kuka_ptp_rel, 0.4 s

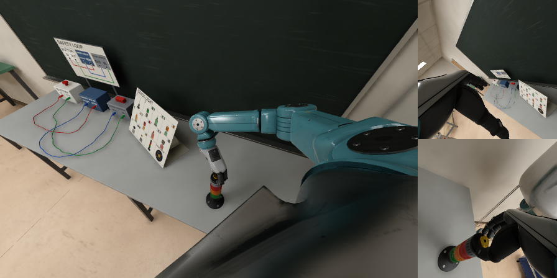R joints 46 45 -69 87 90 -99 -129, 314 -272 245, 0 1 -100, -97 23 0, 32, tips 15 23 124, 24 70 125, 7 70 125. L joints 159 -24 -81 11 93 -107 38, 343 -66 979, 21 -1 -98, -98 0 -21, 96, tips 15 12 123, 21 -106 124, 4 -106 125. Torso joints 572. Base. Camera 76 -48 827, 52 -41 -75, -61 -79 0

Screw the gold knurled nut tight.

R: PTP_REL {A1 14.92, A2 -4.71, A3 -25.03, A4 6.89, A5 -7.40, A6 -1.57, A7 -23.79}
